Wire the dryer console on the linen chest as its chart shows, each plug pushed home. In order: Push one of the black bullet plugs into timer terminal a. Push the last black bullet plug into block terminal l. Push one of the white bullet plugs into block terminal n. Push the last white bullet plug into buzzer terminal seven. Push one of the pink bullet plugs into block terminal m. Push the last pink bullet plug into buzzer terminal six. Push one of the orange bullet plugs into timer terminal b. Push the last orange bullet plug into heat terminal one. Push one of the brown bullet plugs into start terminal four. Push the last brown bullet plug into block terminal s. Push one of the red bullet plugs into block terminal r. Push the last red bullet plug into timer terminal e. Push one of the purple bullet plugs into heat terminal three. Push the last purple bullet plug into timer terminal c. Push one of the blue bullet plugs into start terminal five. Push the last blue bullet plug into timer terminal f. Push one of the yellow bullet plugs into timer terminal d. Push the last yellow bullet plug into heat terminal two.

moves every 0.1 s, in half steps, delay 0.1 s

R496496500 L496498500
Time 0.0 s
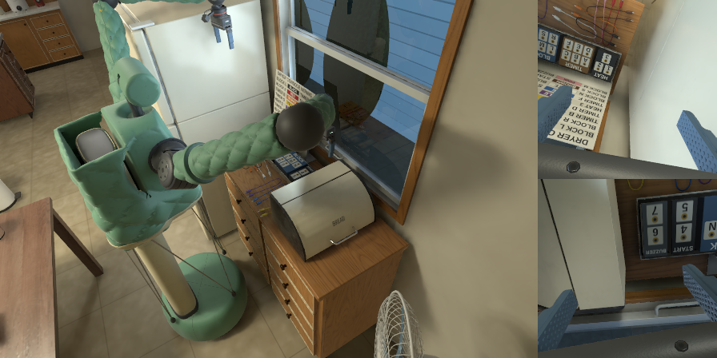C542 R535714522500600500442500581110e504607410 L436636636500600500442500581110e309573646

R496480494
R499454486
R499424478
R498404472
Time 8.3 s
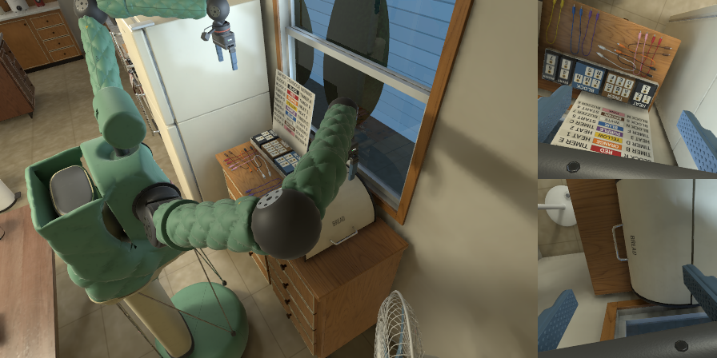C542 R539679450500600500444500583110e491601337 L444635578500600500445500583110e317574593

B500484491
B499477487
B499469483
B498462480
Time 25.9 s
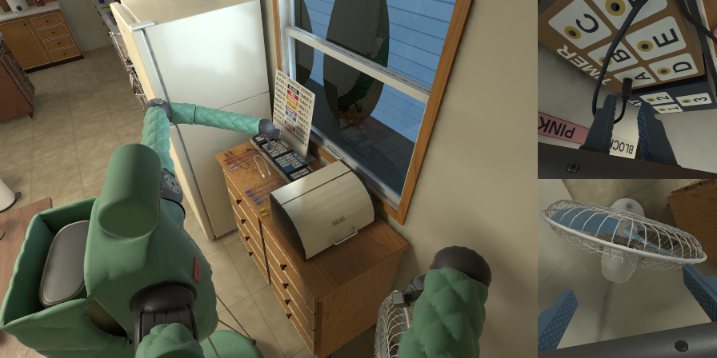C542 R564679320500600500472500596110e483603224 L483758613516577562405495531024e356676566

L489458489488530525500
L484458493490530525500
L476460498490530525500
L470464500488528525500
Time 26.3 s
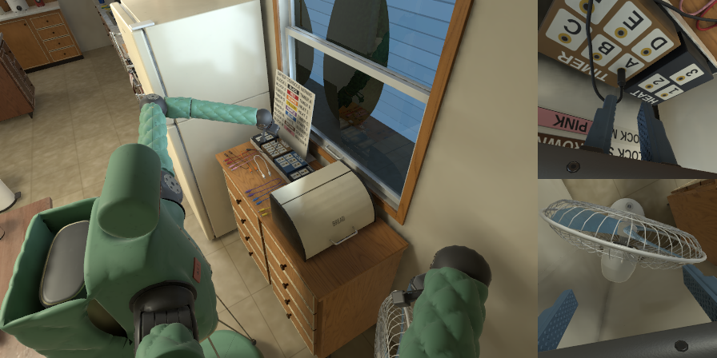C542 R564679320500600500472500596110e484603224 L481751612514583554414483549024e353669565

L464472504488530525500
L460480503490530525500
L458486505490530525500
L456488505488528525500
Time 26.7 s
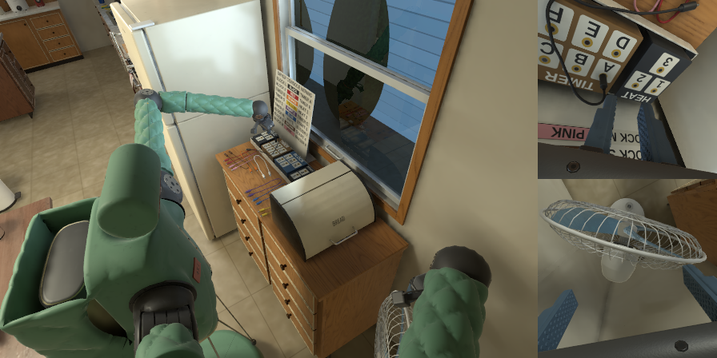C542 R564679320500600500472500596110e483603224 L473746613509589544433472569024e350662564

L456492505488530525500
L454494505490530525500
L456496503490530525500
L456498503490528525500
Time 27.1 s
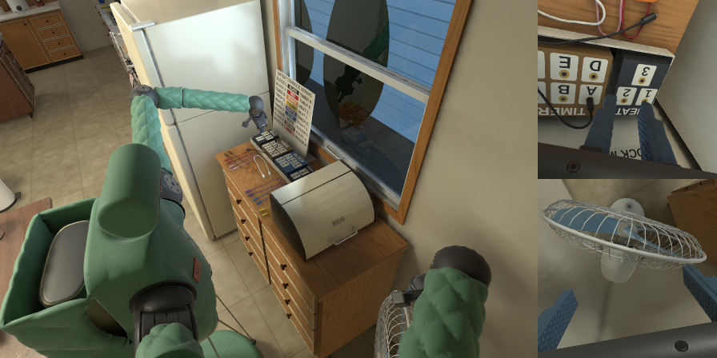C542 R564679320500600500472500596110e484603224 L465745615501593536455468583024e348656562

L456500505490528525500
L455502507488530525500
L460508505488530525500
L462514504490530525500
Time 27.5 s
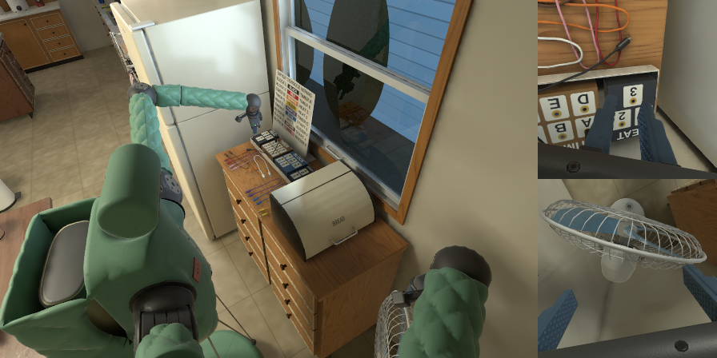C542 R564679320500600500472500596110e484603224 L456746616491595530479469593024e347653562

L466522502490530525500
L474526502490528525500
L482532501490528525500
L486536501490530525500
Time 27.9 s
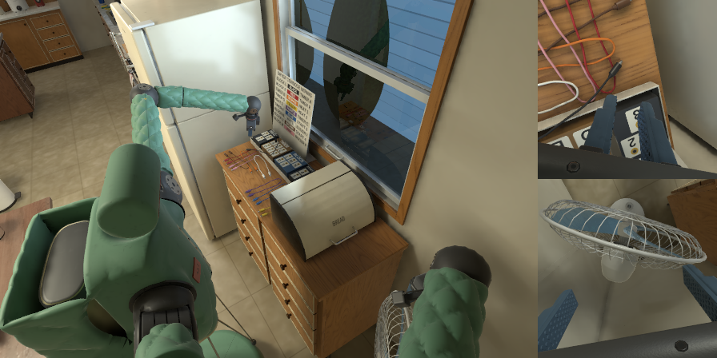C542 R564679320500600500472500596110e484603224 L450751617479594526505474596024e348655562

L490536501490530525500
L490536501490530525500
L490538499490530525500
L492536501490530525500
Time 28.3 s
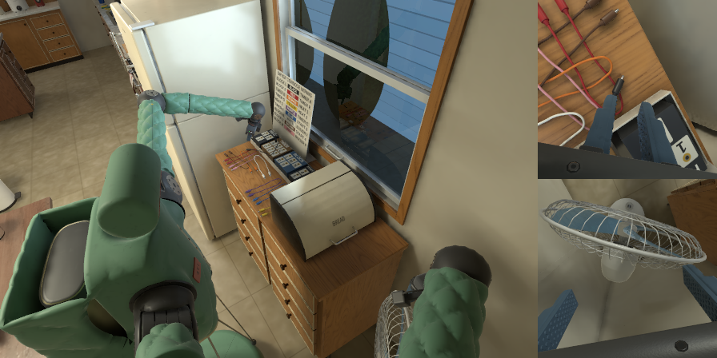C542 R564679320500600500472500596110e484603224 L448760618468591525529484594024e352664565

L492538499490530525500
L494536502491526523500
L494534500495520518500
L494532500497512510500
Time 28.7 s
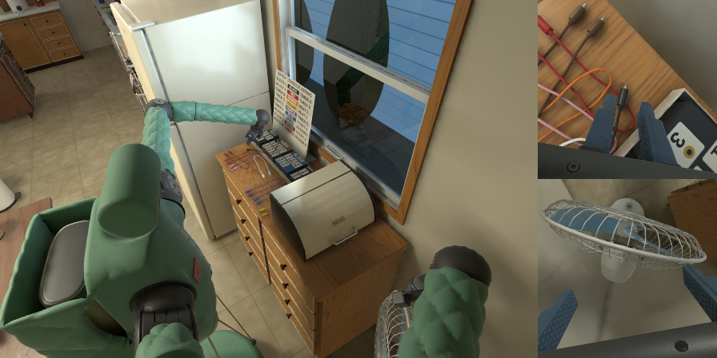C542 R564679320500600500472500596110e483603224 L447768619458587526549498587024e356676566

L494516500
hold
L498496498
hold
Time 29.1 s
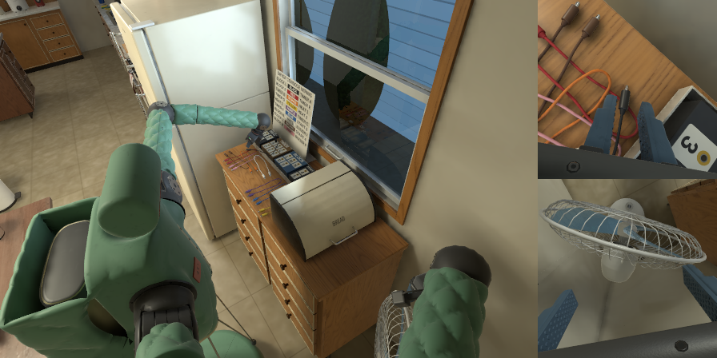C542 R564679320500600500472500596110e483603224 L446772619456586527552500585024e357680567

L498500498
L496510500500500498500
L492524499498500498500
L490530501498500498500
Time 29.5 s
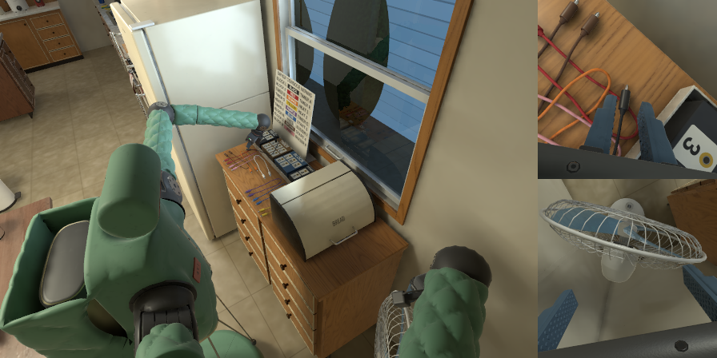C542 R564679320500600500472500596110e483603224 L446774619457586527552499585024e358680567

L490532501498498498500
L492524501
L494516500500500498500
hold
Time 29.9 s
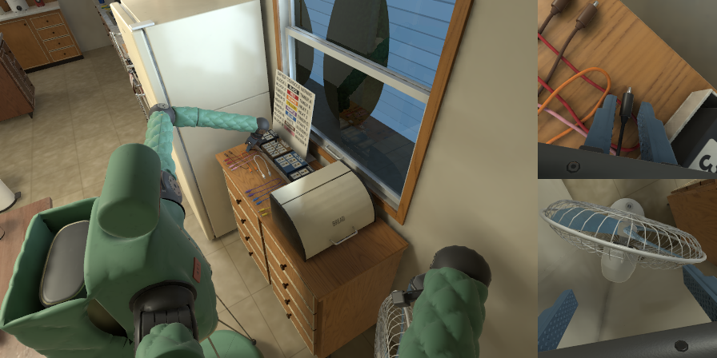C542 R564679320500600500472500596110e483603224 L445780620458587525551500586024e358682567

L496498498
hold
L498496498500500500476
hold
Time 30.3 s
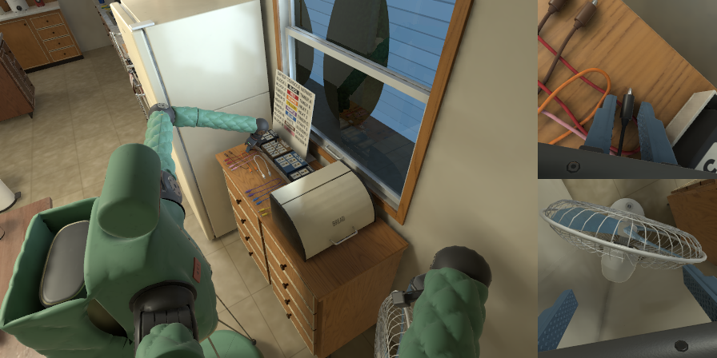C542 R564679320500600500472500596110e483603224 L444781620458587526552500586024e358682567

hold
hold
hold
hold
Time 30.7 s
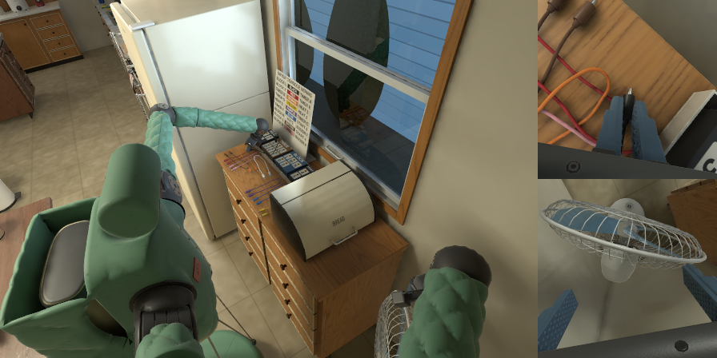C542 R564679320500600500472500596110e483603224 L444781620458587525552500586011e358682567

hold
hold
L498474498498498496500
L498448498499496490500
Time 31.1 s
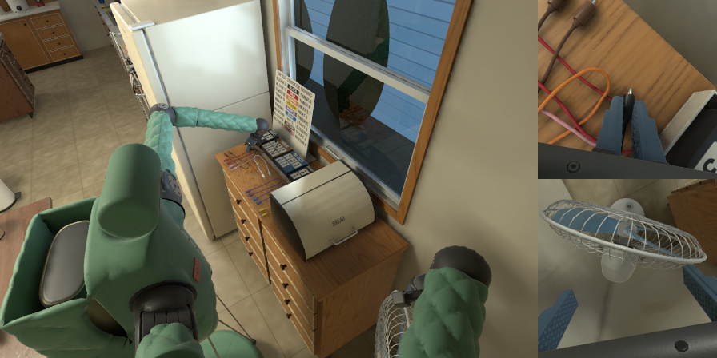C542 R564679320500600500472500596110e483603224 L444781620458587525552500586011e358682567

L498424498497492480500
L498412494494486470500
L504404492492484463500e467410484
L513404489492484463500
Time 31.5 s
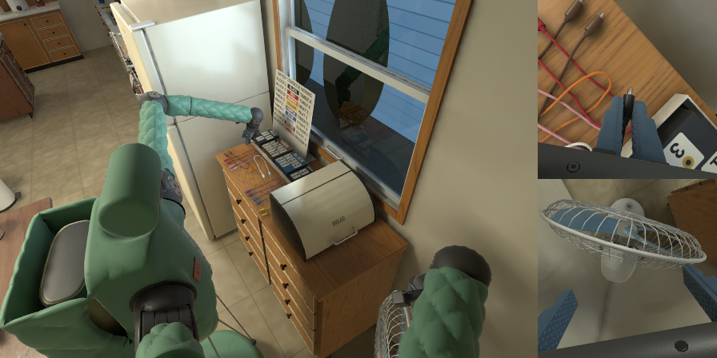C542 R564679320500600500472500596110e483603224 L444766620471593520545495589011e354666565

L531416478492484463500
L550430469492484461500
L567452460490484461500
L575470455490484461500
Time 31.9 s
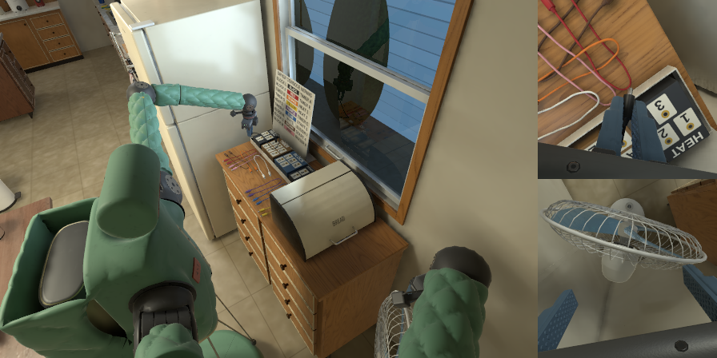C542 R564679320500600500472500596110e484603224 L452751615494599513532489594011e347652561

L579484451492484463500
L581488449492484461500
L581492449492484461500
L581492449492484461500
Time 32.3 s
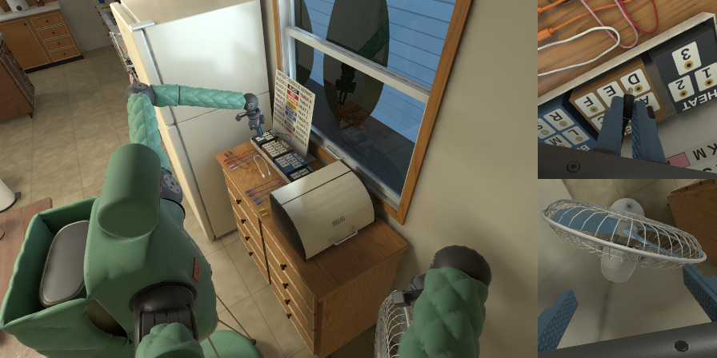C542 R564679320500600500472500596110e484603224 L466748607516598509520488597011e345653561

L583494447492484461500
L585494447492484461500
L583496449494484462500
L581500451494484462500
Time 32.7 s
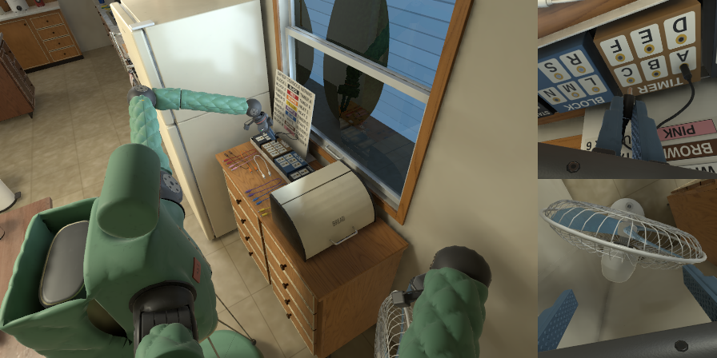C542 R564679320500600500472500596110e484603224 L486747596543590507504491600011e345656562

L577516453492484461500
L571534456492484463500
L550552467494486466500
L527560480496490472500
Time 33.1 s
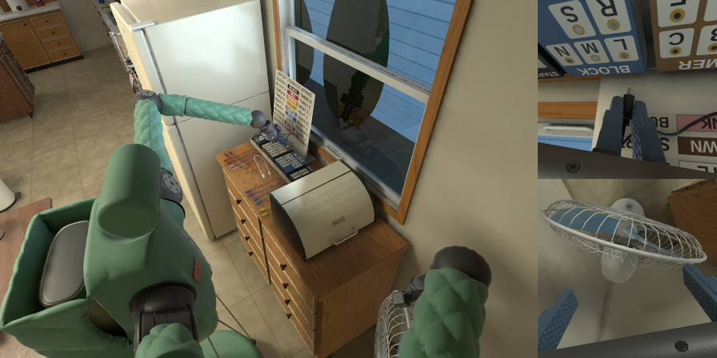C542 R564679320500600500472500596110e484603224 L501752587563577509491497600011e349663564

L509554491497494482500
L500538496
L498520498
L498508498
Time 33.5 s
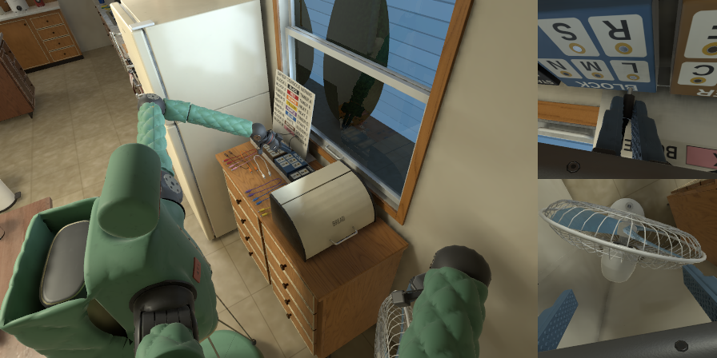C542 R564679320500600500472500596110e483603224 L503763586571570510487500599011e351668565

hold
L498498496
hold
hold
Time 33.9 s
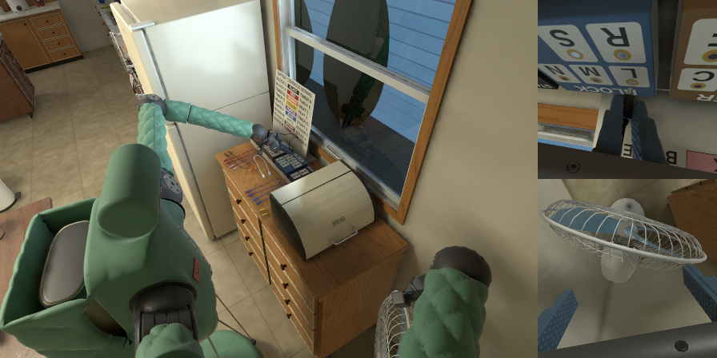C542 R564679320500600500472500596110e483603224 L503764586571570510487499599011e351669565

L498500500500500498500
L498502500500500496500
L498506500500500496500
L500506498
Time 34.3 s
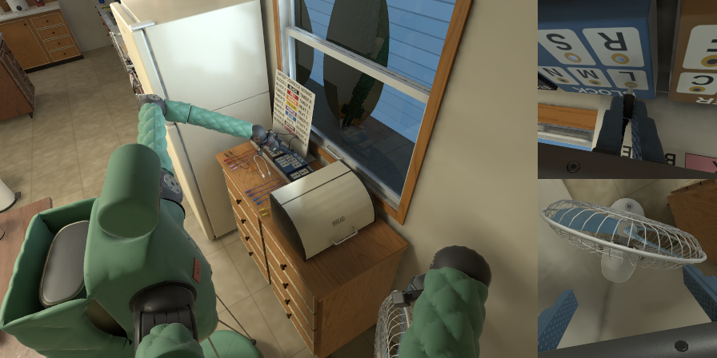C542 R564679320500600500472500596110e484603224 L503764586572569510487500599011e351669565

L500508498
L498508498
L498510498
L498514498
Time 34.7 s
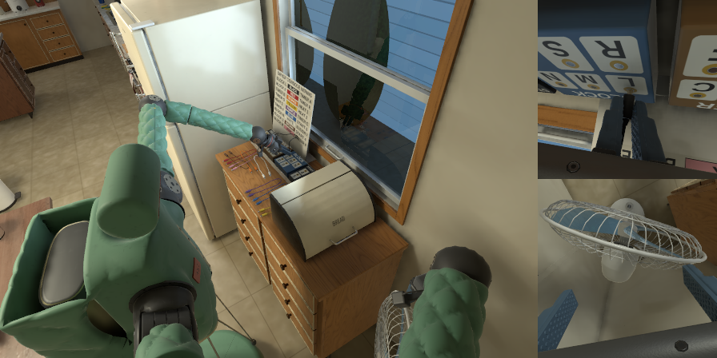C542 R564679320500600500472500596110e484603224 L503766586573568510487500599011e352670565

L498518498
L498520498
hold
hold
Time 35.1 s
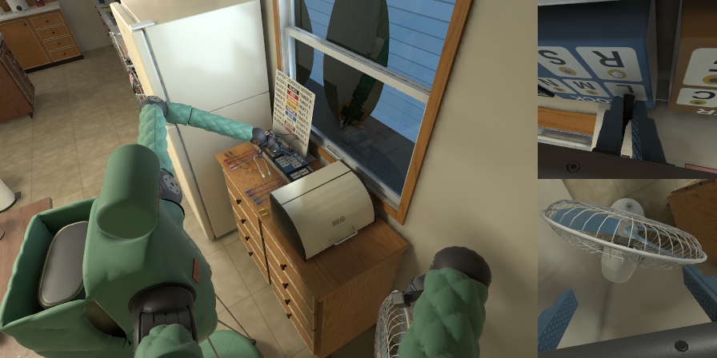C542 R564679320500600500472500596110e484603224 L503768586573567510487500599011e352671565

hold
L498504498
L498496498
hold
L498494498
hold
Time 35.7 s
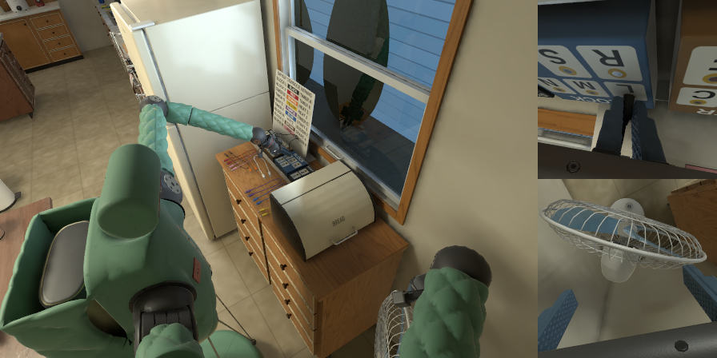C542 R564679320500600500472500596110e484603224 L503768586572568510487500599011e352671565

hold
hold
hold
L498494498500500500513
hold
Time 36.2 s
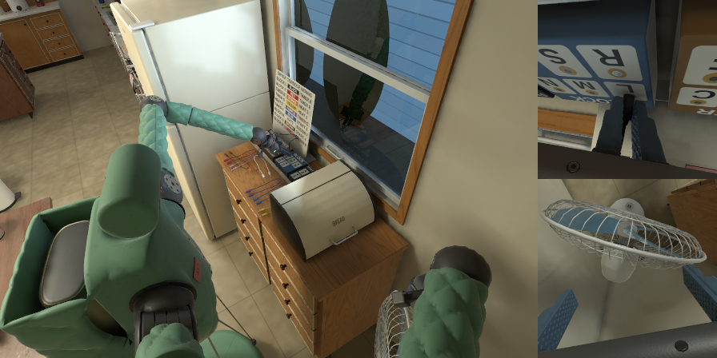C542 R564679320500600500472500596110e483603224 L503768586572569510487500599011e352671565

hold
hold
hold
hold
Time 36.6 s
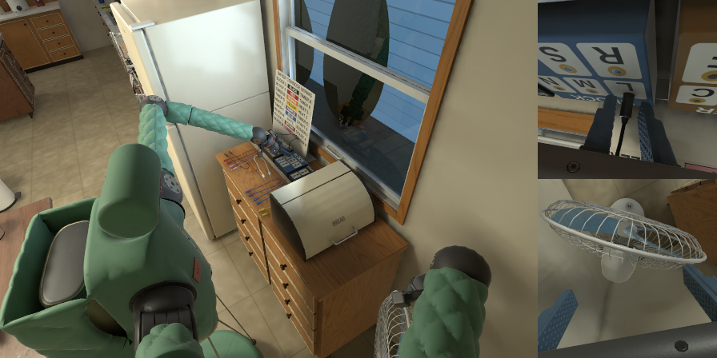C542 R564679320500600500472500596110e483603224 L503767586572569510487500599024e352671565

L498498498
hold
L498498496
hold
hold
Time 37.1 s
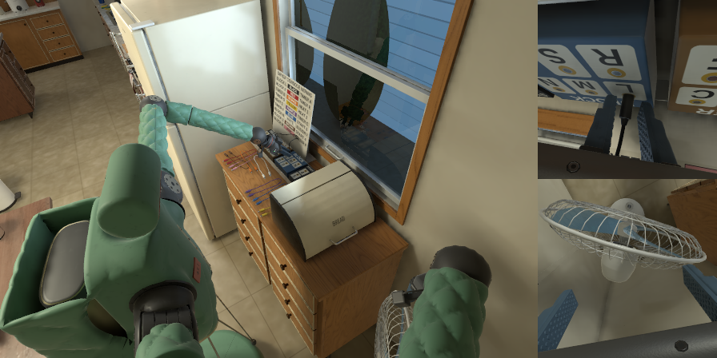C542 R564679320500600500472500596110e484603224 L503768586572569509487500599024e352671565

hold
L484480495502500498497
L472462494500498500500
L466452492492492505500
L471456490483486513500
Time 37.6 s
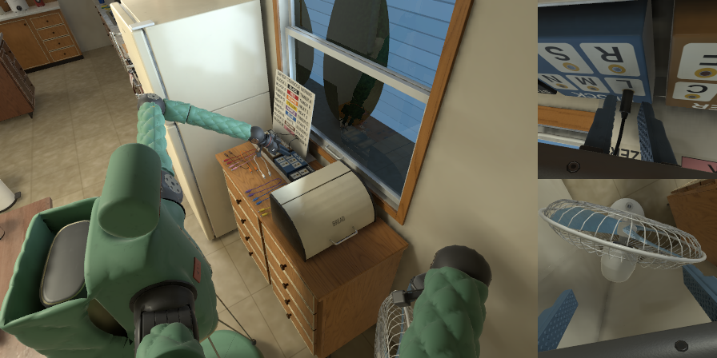C542 R564679320500600500472500596110e484603224 L501764586572568510486500599024e350666564

L475458490479480517500
L481460491475478518500
L484462493475476518500
L484460495475476518500
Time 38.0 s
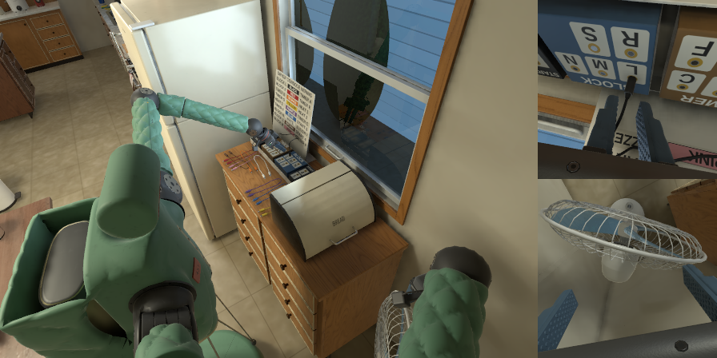C542 R564679320500600500472500596110e484603224 L496756584563577509473511596021e347660563

L485460491475476518500
L483460489475476516500
L479466485475478516500
L473472482475478518500
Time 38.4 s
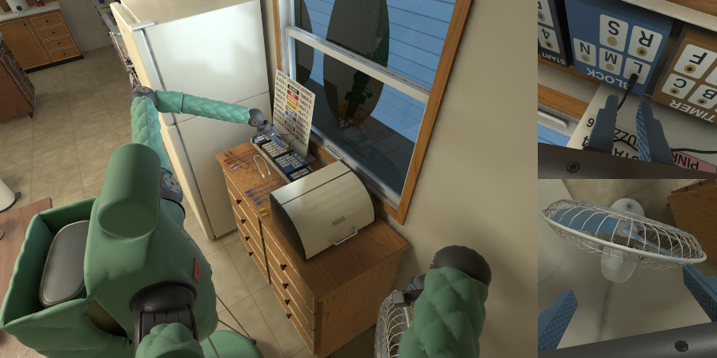C542 R564679320500600500472500596110e484603224 L493749583552585504455523586021e346658562

L469480480475476518500
L467486480475476518500
L465490478475476518500
L465492478475478518500
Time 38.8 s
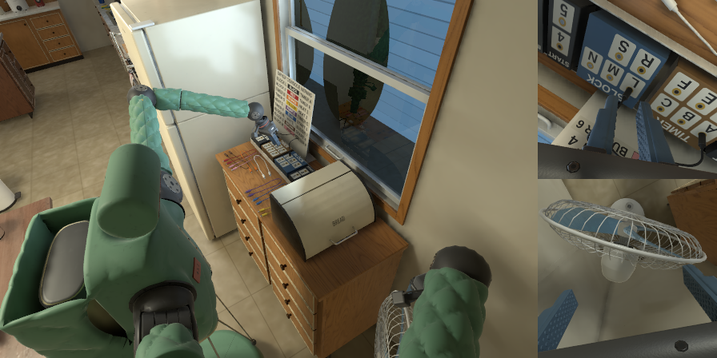C542 R564679320500600500472500596110e484603224 L487745580541591496438531572021e346655562

L463496478475478518500
L465500478475478518500
L467506478475476518500
L469512478473476518500
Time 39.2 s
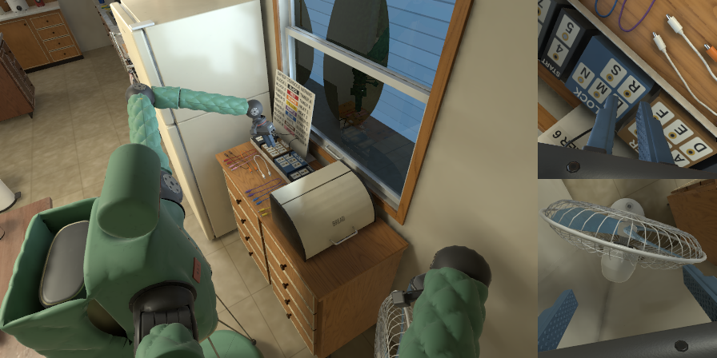C542 R564679320500600500472500596110e484603224 L480745576530594485423533555021e345653561

L471518482473476518500
L477524485475478518500
L483528489475478518500
L489532491475476518500
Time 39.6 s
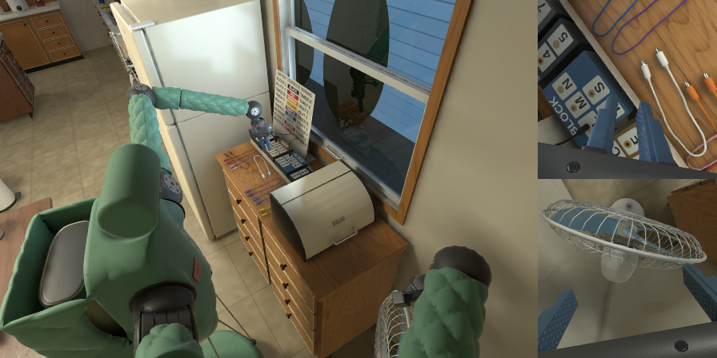C542 R564679320500600500472500596110e484603224 L474749572521593471411531534021e346655562

L492532494475476518500
L495536492475478518500
L494534494475478516500
L497534492475476518500
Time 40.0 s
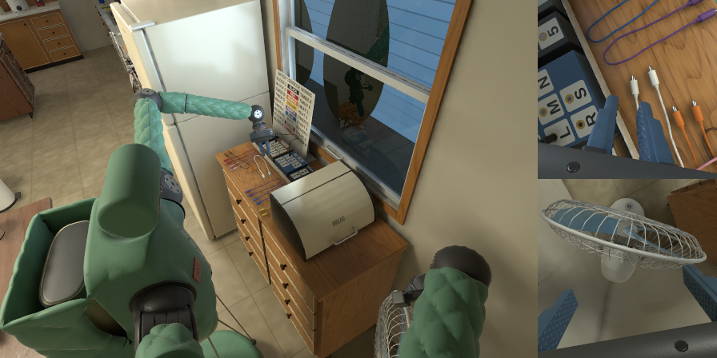C542 R564679320500600500472500596110e484603224 L473756571515589458404523514021e350662564

L499532492477476519500
L499536490475476518500
L499534492475478516500
L499534492477478517500
